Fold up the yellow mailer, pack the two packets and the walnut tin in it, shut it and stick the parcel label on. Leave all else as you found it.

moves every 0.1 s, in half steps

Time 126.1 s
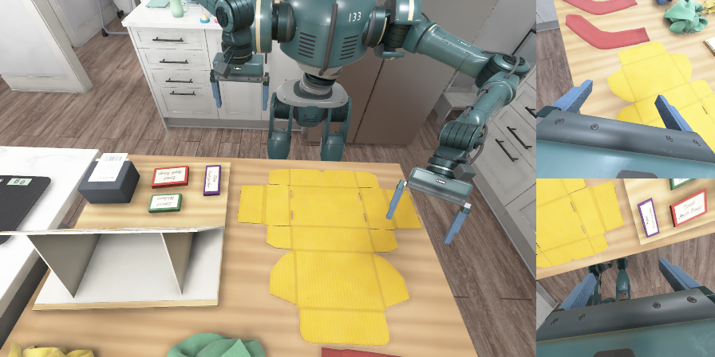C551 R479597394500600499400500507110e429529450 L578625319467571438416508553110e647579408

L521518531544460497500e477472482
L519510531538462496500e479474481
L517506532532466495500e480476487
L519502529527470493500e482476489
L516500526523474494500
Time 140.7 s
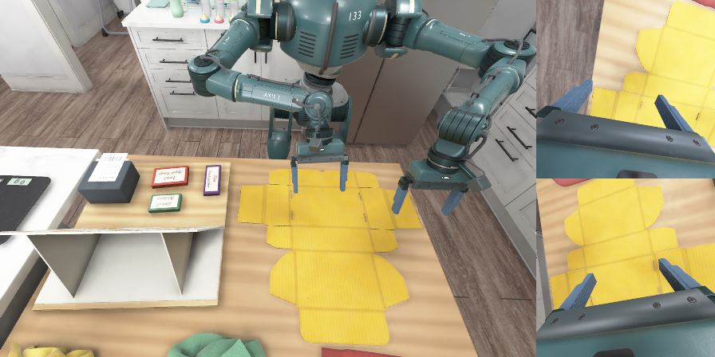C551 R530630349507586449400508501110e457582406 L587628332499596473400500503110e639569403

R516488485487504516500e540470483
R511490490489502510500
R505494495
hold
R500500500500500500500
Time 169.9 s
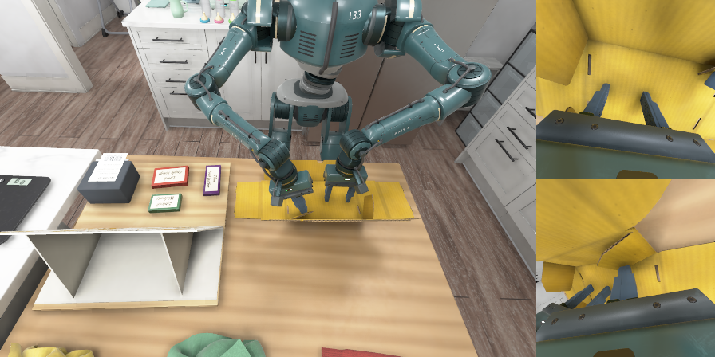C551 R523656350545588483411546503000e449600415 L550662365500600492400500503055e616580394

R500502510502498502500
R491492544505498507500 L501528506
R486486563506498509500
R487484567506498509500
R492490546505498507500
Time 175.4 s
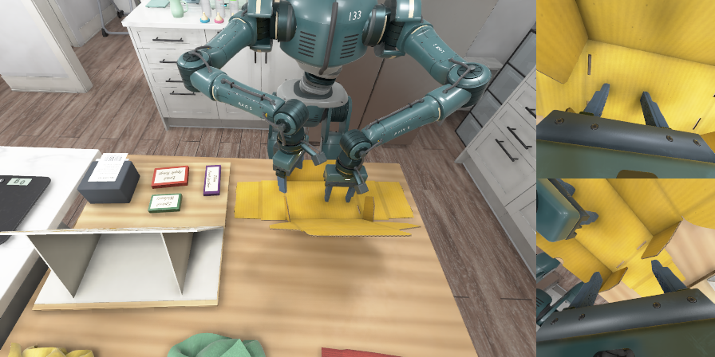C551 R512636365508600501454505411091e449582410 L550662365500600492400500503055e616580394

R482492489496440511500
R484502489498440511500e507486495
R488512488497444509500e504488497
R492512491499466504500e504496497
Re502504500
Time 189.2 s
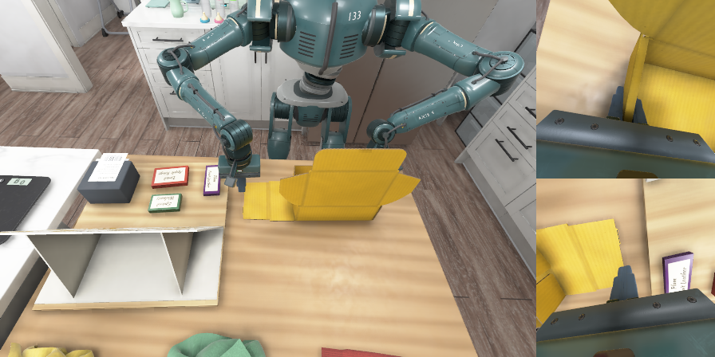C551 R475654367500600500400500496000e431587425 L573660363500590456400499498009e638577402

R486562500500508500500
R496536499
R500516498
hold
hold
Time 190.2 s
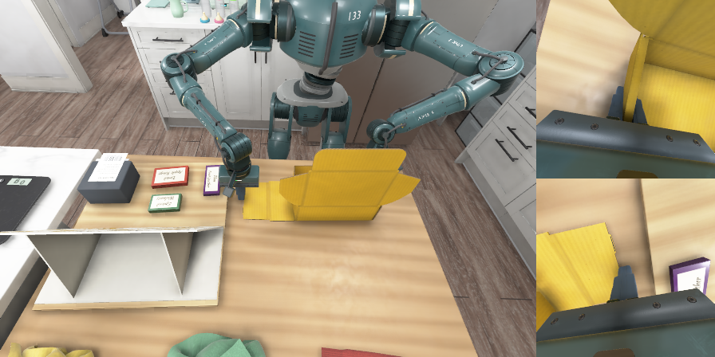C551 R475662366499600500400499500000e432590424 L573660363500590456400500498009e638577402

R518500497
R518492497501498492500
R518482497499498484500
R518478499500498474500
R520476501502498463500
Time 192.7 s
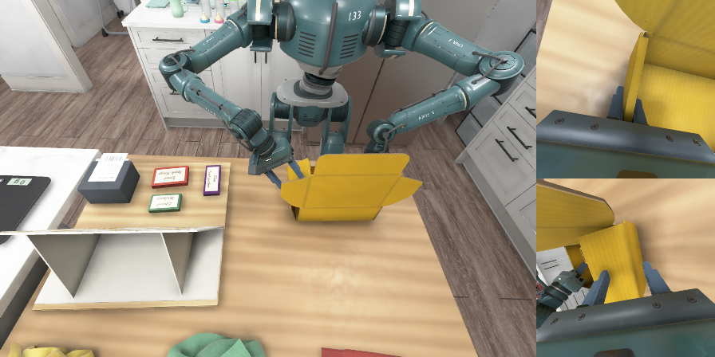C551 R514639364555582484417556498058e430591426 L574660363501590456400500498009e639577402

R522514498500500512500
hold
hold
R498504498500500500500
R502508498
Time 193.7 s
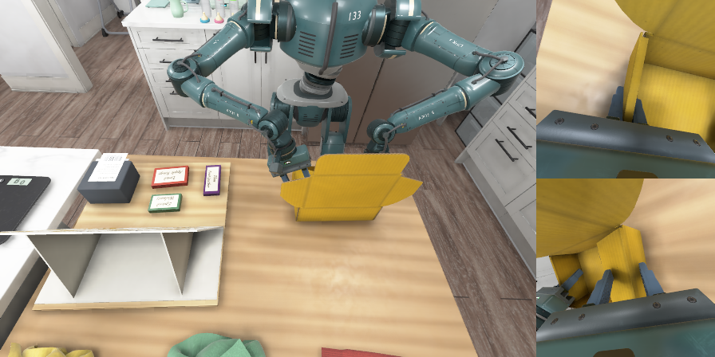C551 R521646361538587468408539497046e437592420 L574660363501590456400500498009e639577402

R502524488477508532490
R498528488481506532493
R500530490485504529505
R494532491491502528500e533498478
R491532495496500527500
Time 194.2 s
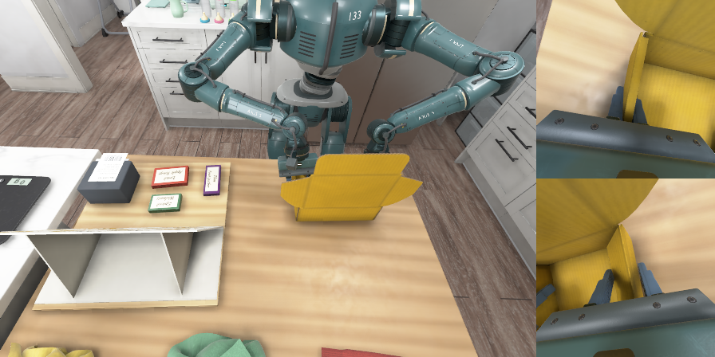C551 R521652359514588455401514498043e446592414 L574660363501590456400500498009e639577402

R493530497498500525500
R496530499499500520486
R494520499502500512500
R490510500503500506472
R483502497
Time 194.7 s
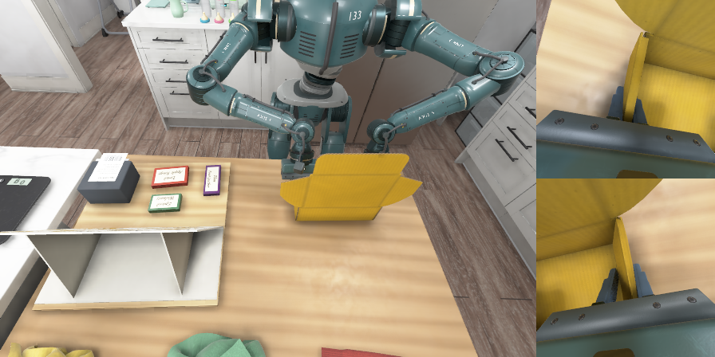C551 R520657359501589455400500497027e451592411 L574660363500590456400500498009e638577402

R483500497500500500490
R491498495500500500491
R493498495500500502491
R493500495500500502483
R497500496500500500500
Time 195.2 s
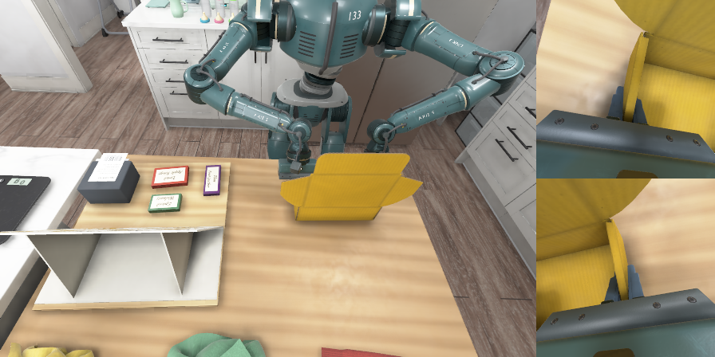C551 R517657359501589455400500498009e450592412 L574660363500590456400499498009e639577402

hold
hold
hold
hold
R502506498500500500507
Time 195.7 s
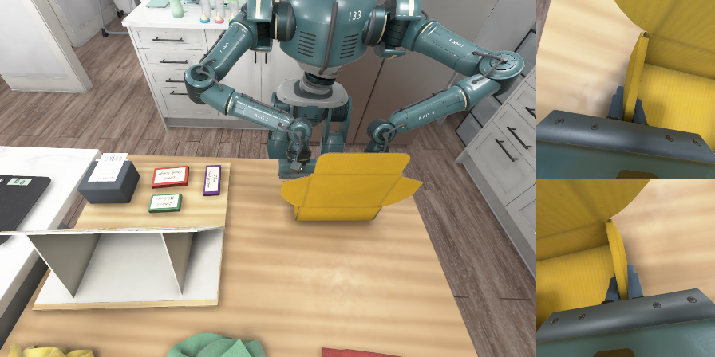C551 R517657359500589455400499498008e450592412 L574660363500590456400499498009e639577402

R502514498
R502522500
R500528502
R501536506
R501542508
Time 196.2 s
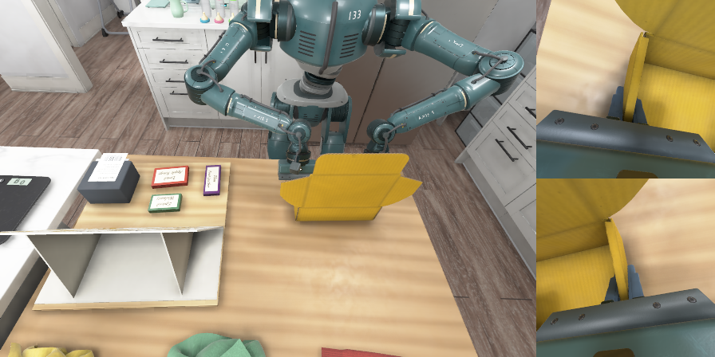C551 R517658359501589454400500498009e450593412 L574660363500590456400500498009e638577402

R502546510
R502550510
R502548510
hold
hold
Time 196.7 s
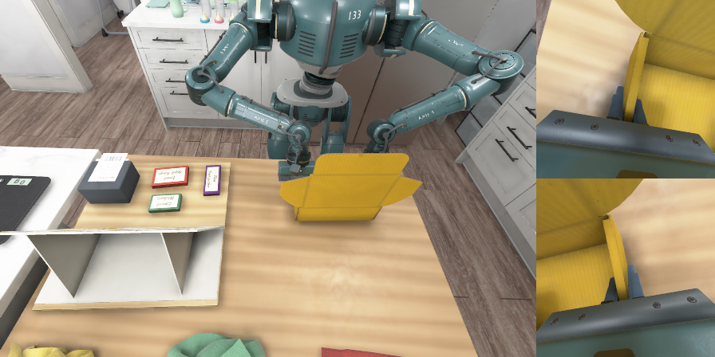C551 R517659359501590455400500498009e450594412 L574660363500590456400500498009e638577402

R500522502498498500525 L502512498496500499525
R502506498e496496501 L500502498
R499500496e500492498
R499496496e498496500 L498496500
R500476510e494488501 L498464514e509476503
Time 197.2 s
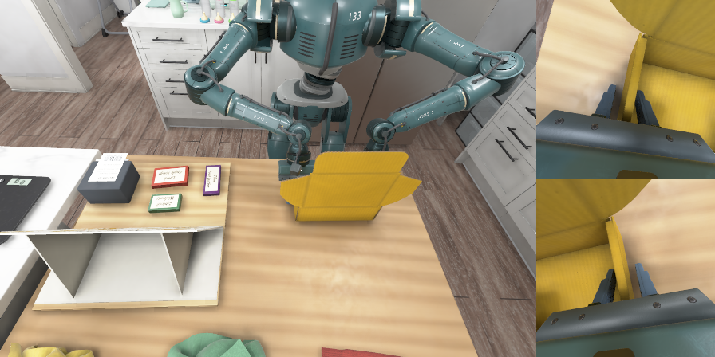C551 R517658360501590455400499497034e450593412 L574659363501589455400500498034e639576402

R498450525e494486501 L499428531e518456511
R497432531e480470503 L503408542e527448516
R497432533e482464503 L510412545502500500500e530452523
R499434531e486464502 L530430546510500500500e545460537
R495436529e487468504 L555450550516500501500e564470556
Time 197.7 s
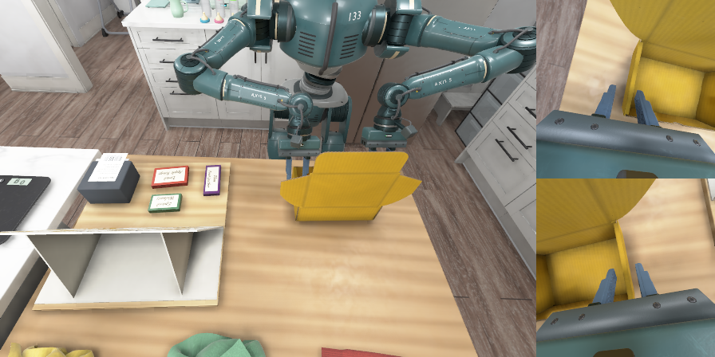C551 R517640368501589455400500497034e445585413 L578637375500591458400500498034e647564408

R479438520502494502500e476464512 L571462551520500501500
R459448511505484505500 L578470552522500500500
R434470507507470507500 L578472552524500500500
R418490510510458511500 L580472551524500500500
R411500511510456511500 L580472553524500500500
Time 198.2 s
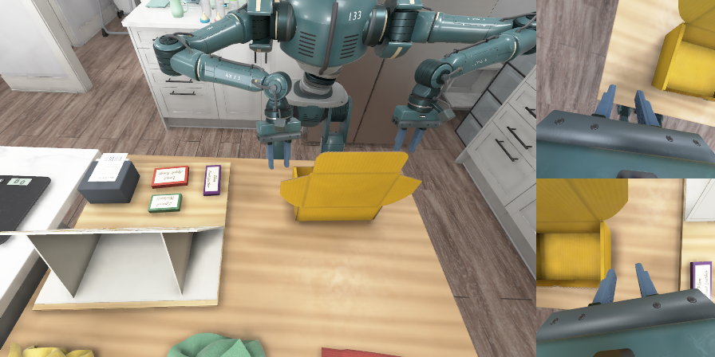C551 R501631371506592460404494472034e432577422 L599629389500597477400499498034e666563430

R411502511510456511500 L575476550522500500500
R408502509510456511500 L546486531514500500500
R408502509510456511500 L516496510
R408502509510456511500
R408500509510456512540
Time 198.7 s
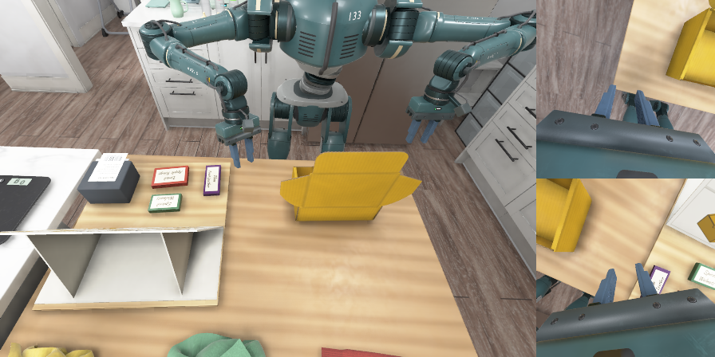C551 R476631374511595472424490436034e418575441 L607626394500599485400500499034e672566441

R409500511510456512540e473490547
R409500511510456511540e479490544
R407500512510456511540
R409502511510456511540
R409502511510456512540
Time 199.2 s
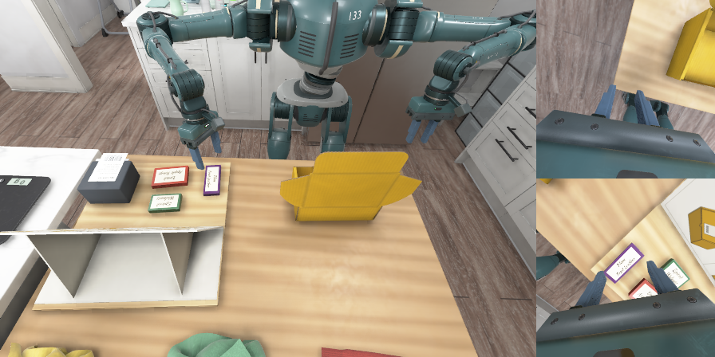C551 R451631378510598485457491410076e412574452 L607626394500599486400500498034e672566441

R409500511510456512533
R409500511510456511500
R409500511510456511500
R411500511510454511500
R412504509508454511500
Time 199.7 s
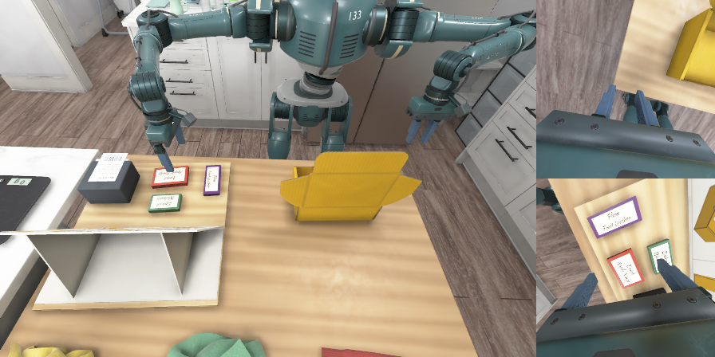C551 R426630381504600497499497400105e411574456 L607626394500599486400500498034e672566441

R426524508506464509500
R446542507505478507500
R472532503503490504500
R492512499500496502500
hold
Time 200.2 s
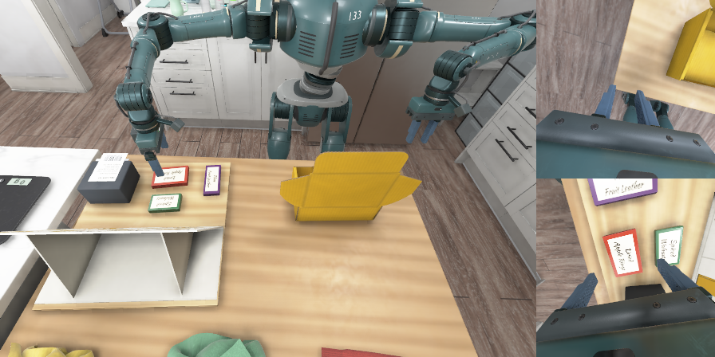C551 R417637382500600500514500401105e411575456 L607626394500599486400500498034e672566441

hold
hold
hold
R500498502 L500498502
hold
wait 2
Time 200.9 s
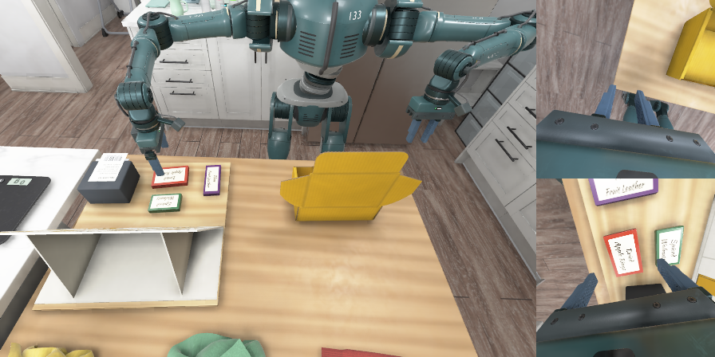C551 R417636382500600500514500401105e411575456 L607626394500599486400500498034e672566441

R503534504e500500498
R503570506500502500500e501508496
R501584504e503518493 L500500500
R498580502e504520489
R500558502e504510487
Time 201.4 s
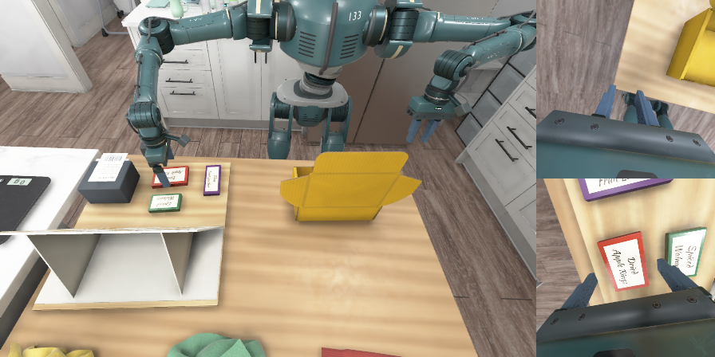C551 R417653383500600500513500401105e412578455 L607626394500599486400500498034e672566441

R502536500e503508493
R500516500
hold
hold
R500498500500500500462
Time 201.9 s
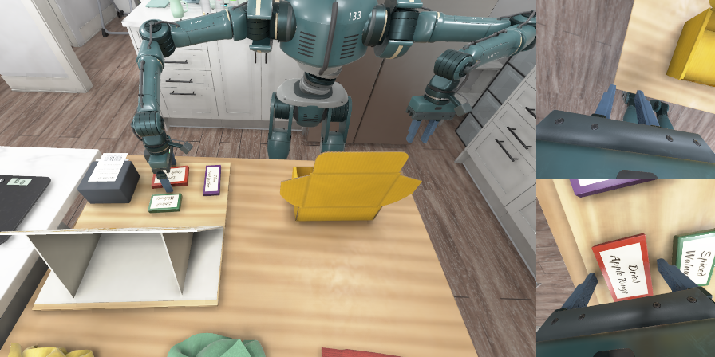C551 R417658383499600500513500401105e412579454 L607626394500599486400500498034e672566441

hold
hold
hold
hold
hold
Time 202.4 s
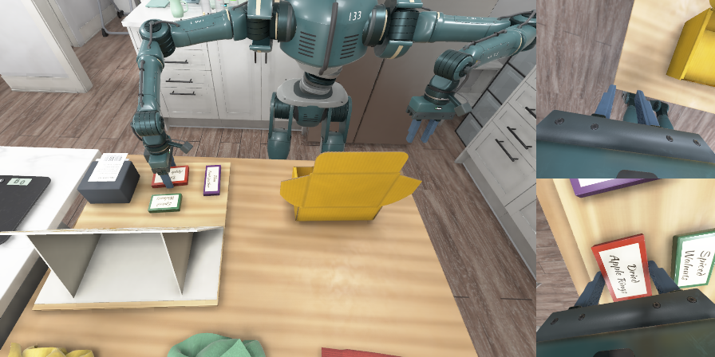C551 R417657383499600500513500401074e412579454 L607626394500599486400500498034e672566441

R500494500
R500458498
R500416498
R500396500500500500490
R500404500
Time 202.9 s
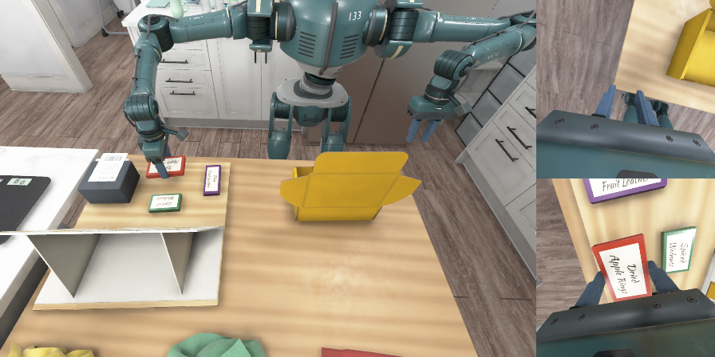C551 R417645383499600500513500401073e411576457 L607626394500599486400500498034e672566441

R500440498
hold
R500500500
hold
hold
hold
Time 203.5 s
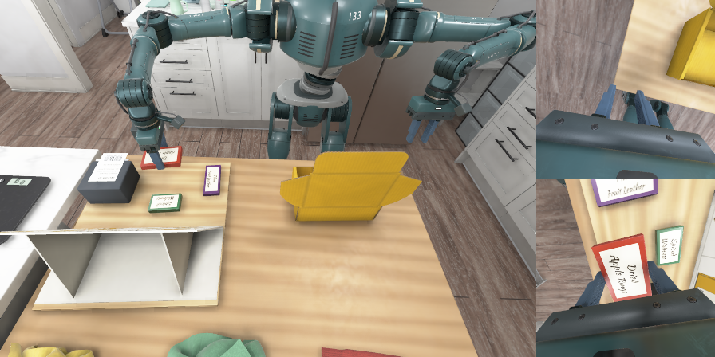C551 R417635383500600500513500401072e411575457 L607626394500599486400500498034e672566441

R528482495500512500500
R558464492500524500500
R581472488498532502500e508488476
R593490486498538500500e511490468 Le500496500
R599502487500540500500e515496459
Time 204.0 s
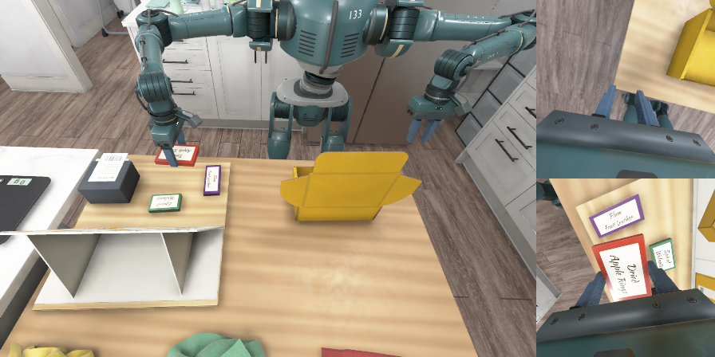C551 R433630381499600500490499400072e412573452 L607626394500599486400500498034e672565441

R599502487500542500500e519498454
R599500487500542500500
R599500485500540500500
R599500485500540500500
R599500485498542498500
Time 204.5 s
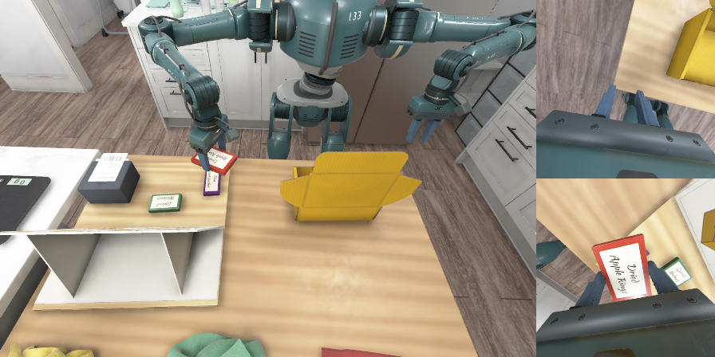C551 R457630377499600500457500410072e419573438 L607626394500599486400500498034e672566441

R599500487498542498500
R599502487500542500500e547492439
R599500487500540500500
R597500486498540500500
R597500488498542500500
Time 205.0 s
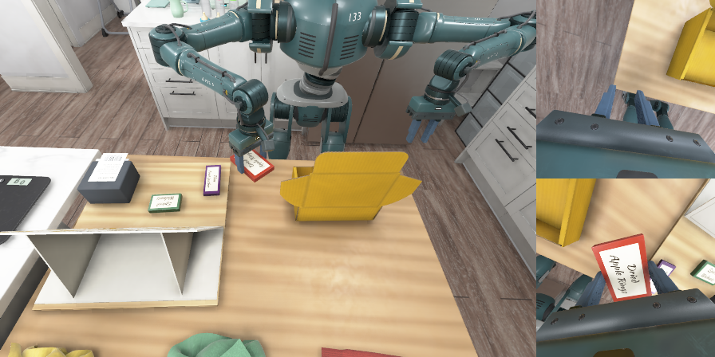C551 R487630373499600500423499436072e432572422 L607626394500599486400500498034e672566441

R599500487498542500500
R599500485500540500500
R599502485500540498500e571500453
R599502487498542498500e578494456
R597500488498542500500
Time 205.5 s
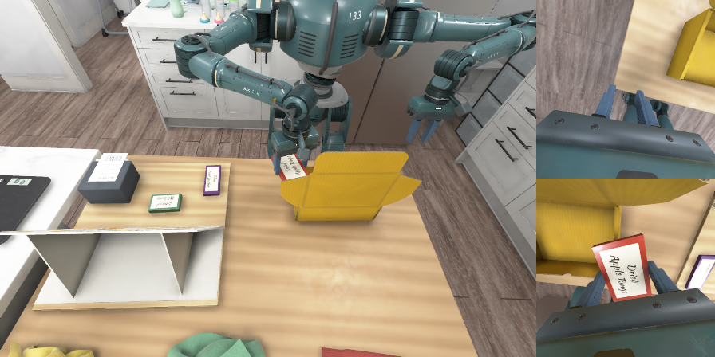C551 R514631369499600500405500470072e451572408 L607626394500599486400500498034e672565441

R595502486498544500500
R589512485498542500500
R564546481498528500500
R535576480
R514584486500500498500
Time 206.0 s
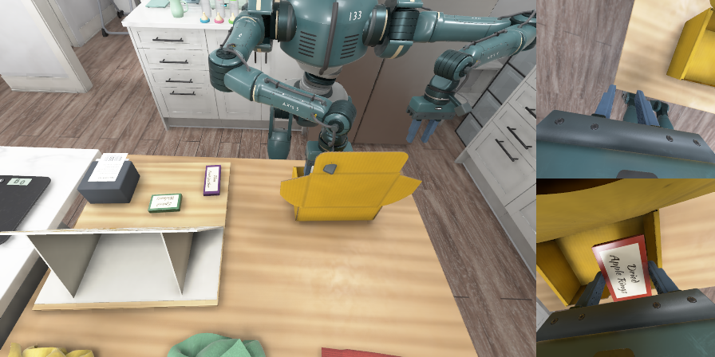C551 R534640365499600500400499499072e470578402 L607626394500599486400500498034e672565441

R503576493e512534500
R498572498
R498566498
R500550500
R500534500500500500515
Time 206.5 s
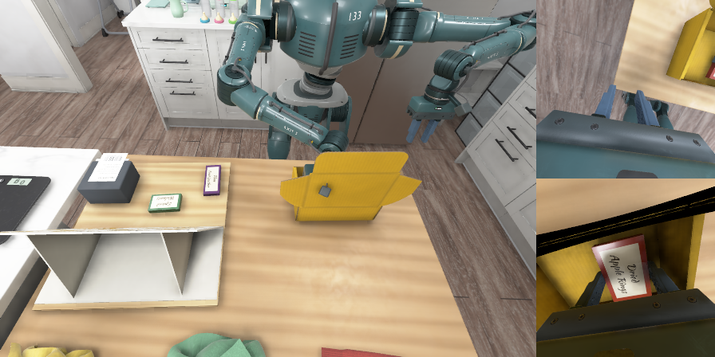C551 R534657363499600500400499498072e473587402 L607626394500599486400500498034e672566441

hold
R498506500
hold
hold
hold
hold
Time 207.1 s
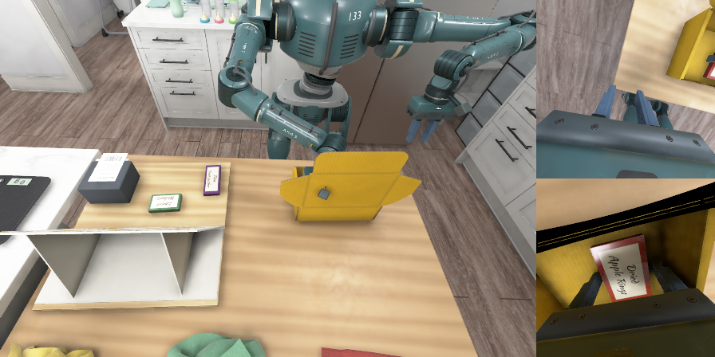C551 R534660364499600500400499498087e473588403 L607626394500599486400500498034e672566441

R500458500
R500414500e485454496
R501398506e483440497
R496404515
R478418526502496500500
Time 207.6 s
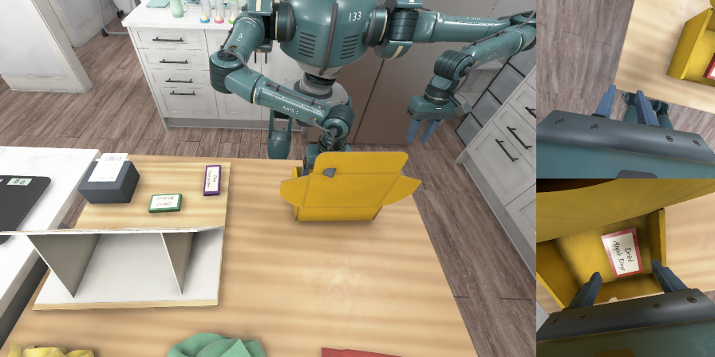C551 R534638366500600500400500498087e470577402 L607626394500599486400500498034e672566441

R455434536504488497500
R433462538508478497500
R418482532511468494500 L500500500
R411496527513464494500
R407500524511468494492e425502537
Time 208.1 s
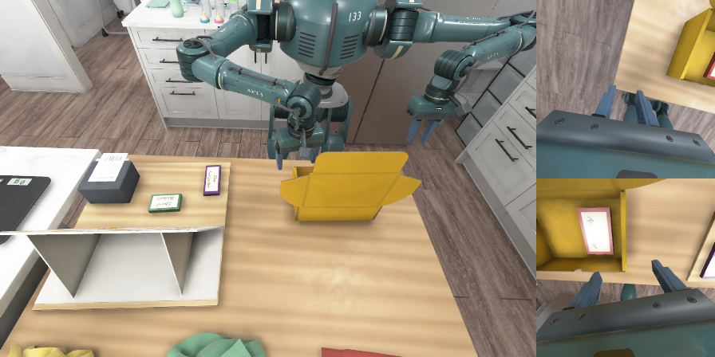C551 R514631375503600508404505473087e450574409 L607626394500599486400500498034e672566441

R406502518506482497500e426496545
R403500512500494500500
R404500508494508501500
R403500504488518502500
R403500500487520504500
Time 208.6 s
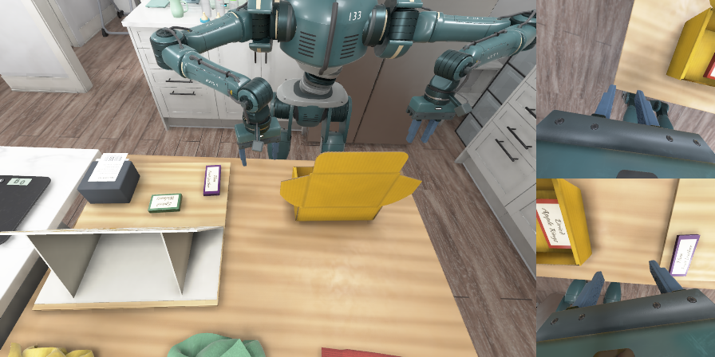C551 R487631377504600502403504475079e430574423 L607626394500599486400500498034e672566441

R402500498489522504500
R405500500488524502500
R403500504486524502500e453496571
R405500512486516502500e458494576
R408504518490508502500e460500576
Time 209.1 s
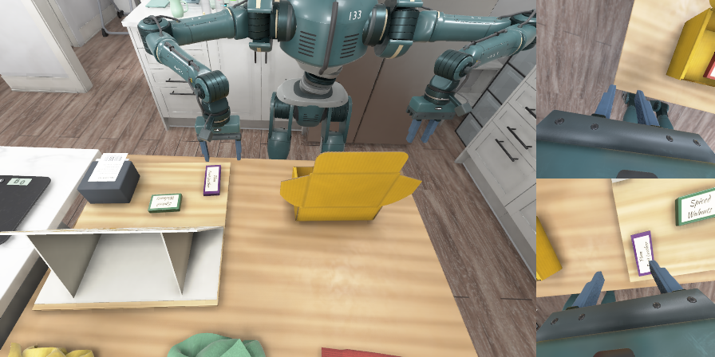C551 R461631379501599490400500493079e417573442 L607626394500599486400500498034e672565441

R425524523492502501500e471508568
R447540523494498501500
R472532515
R490510504
hold
hold
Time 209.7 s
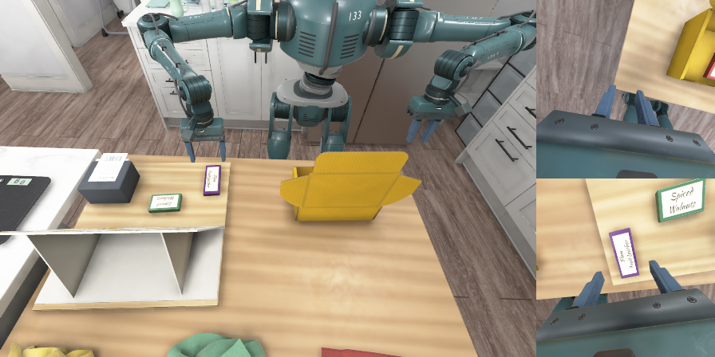C551 R451637383500599486400499493079e412575454 L607626394500599486400500498034e672566441

R502536498
R505570493
R504584489
R502578489
R501558494
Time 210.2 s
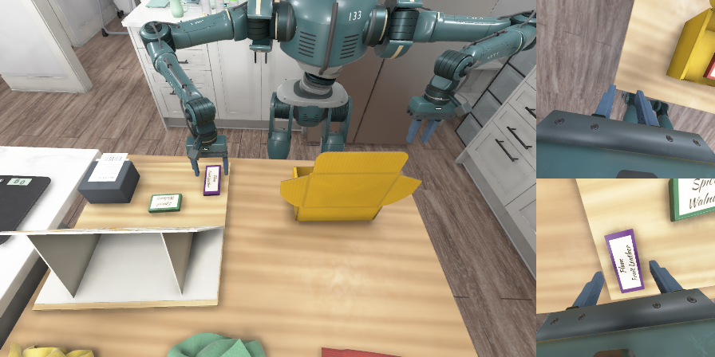C551 R451653381500599487400499493079e413580450 L607626394500599486400500498034e672566441

R499536496
R500516498
hold
hold
R500500500500500500462
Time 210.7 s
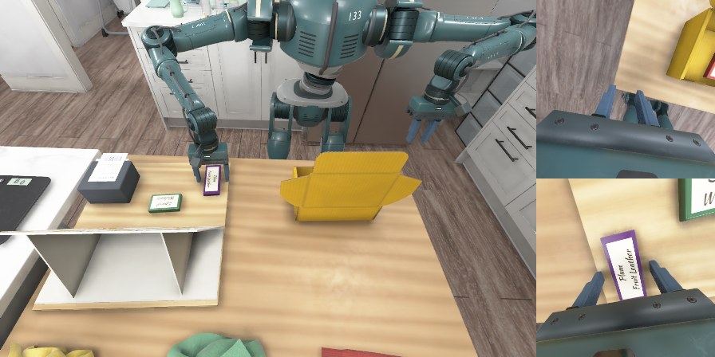C551 R452658380500599487400499493079e414582449 L607626394500599486400500498034e672566441

hold
hold
hold
hold
hold
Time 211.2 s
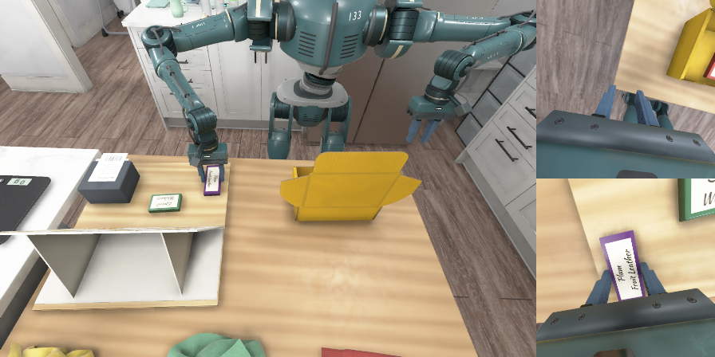C551 R451658380500599487400499493049e414582449 L607626394500599486400500498034e672566441

R500492500
R500456500
R500416498e490470516
R500398498500500500490e492462512
R500402500500500500500e496474511
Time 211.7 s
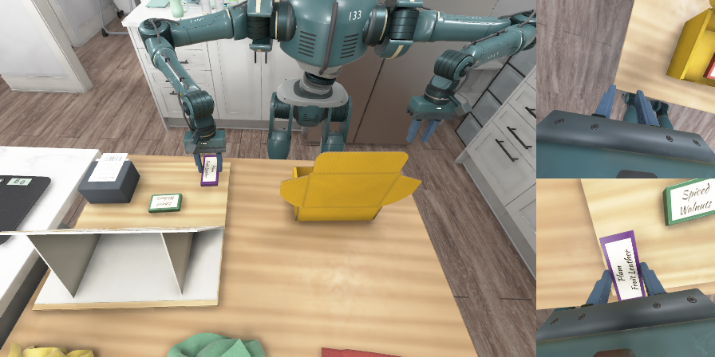C551 R451643380500599486400499493049e413576451 L607626394500599486400500498034e672566441

R500440500e495484507
Re500494502
hold
hold
hold
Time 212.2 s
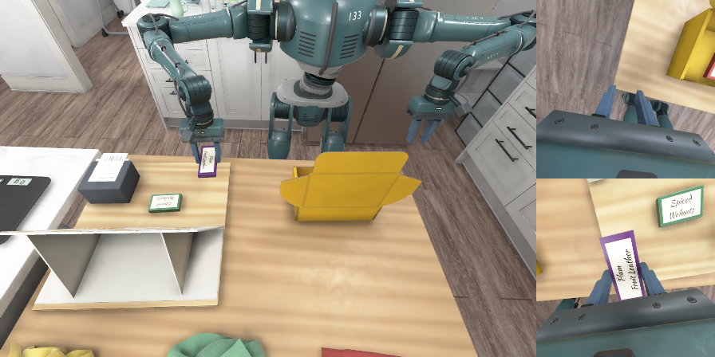C551 R451635380500599486400500493049e413575452 L607626394500599486400500498034e672566441

hold
R530480497
R560464494
R584472492
R596492492500502500500
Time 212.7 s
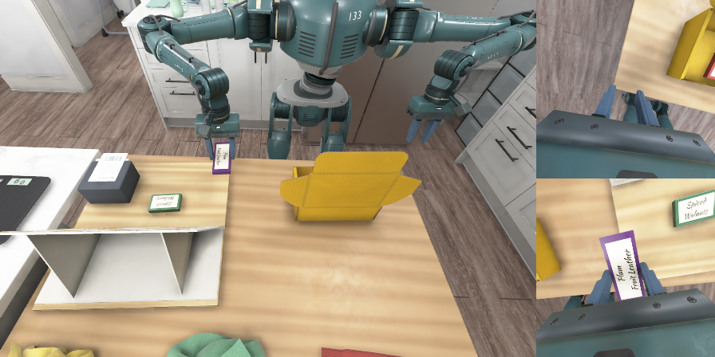C551 R465630379500599486400499493049e415574445 L607626394500599486400500498034e672566441

R600500493e537498431
R600502493e544492434
R600500491500502500500
R600500491
R600500491
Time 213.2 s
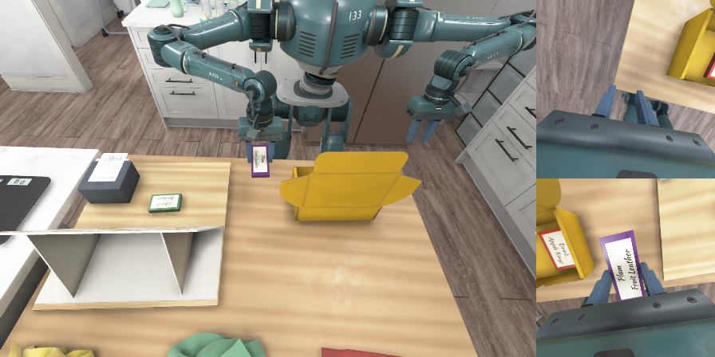C551 R490630377500599487400499495049e428573426 L607626394500599486400500498034e672565441

R600500493498502498500
R600500491e570498444
R600500491e578496444
R600500491e582500448
R602500493e586500455
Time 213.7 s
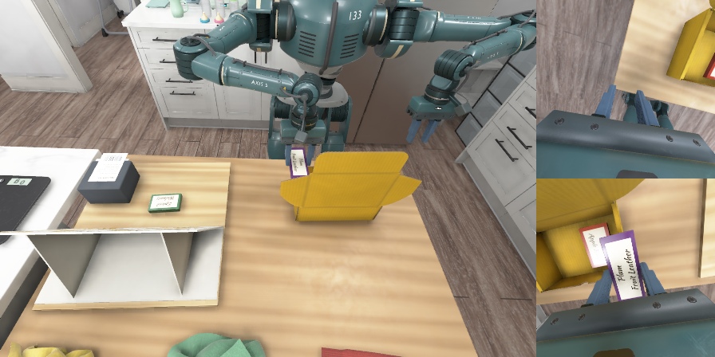C551 R520631374500599486400499496049e448573410 L607626394500599486400500498034e672565441

R600500493500502500500
R600500491
R600500491498502498500
R600502491
R597508488e593504486
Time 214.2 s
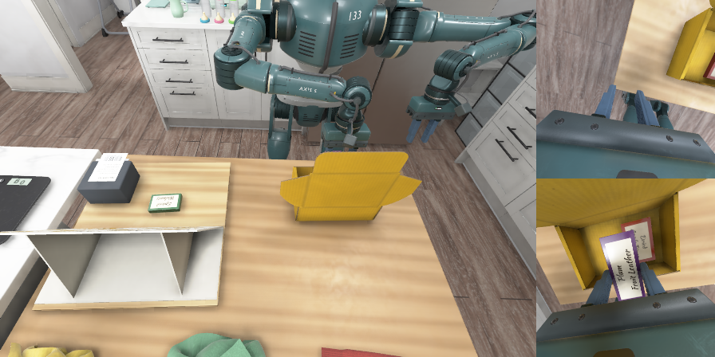C551 R548631372500599486400499498049e474574401 L607626394500599486400500498034e672565441

R588520481500502500500e594504492
R559546468
R528570459
R505576471
R498572488
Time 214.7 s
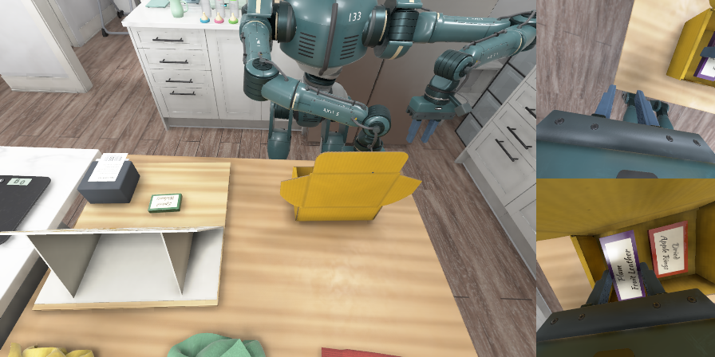C551 R559644365499599487400499499049e491581401 L607626394500599486400500498034e672566441

R497570496
R498568498
R498552498
R498534498500498498514
R498516500
